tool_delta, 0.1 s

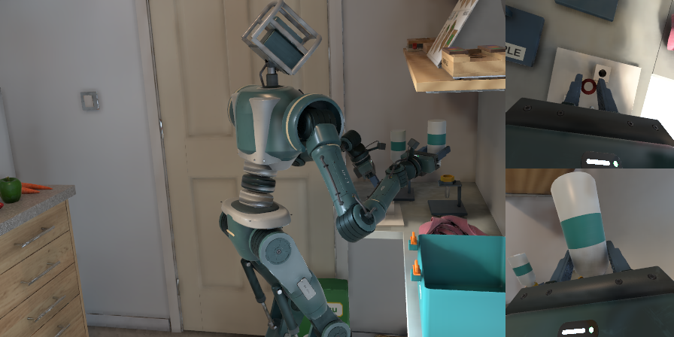R 576 416 1765, 78 -25 57, 59 0 -81, 55. L 420 586 1910, 48 87 -9, -18 0 -98, 27. Base. Camera 675, -2 24 97, 100 6 0

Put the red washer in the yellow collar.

R500500500500500500497 L550493494500500500497 B500500500
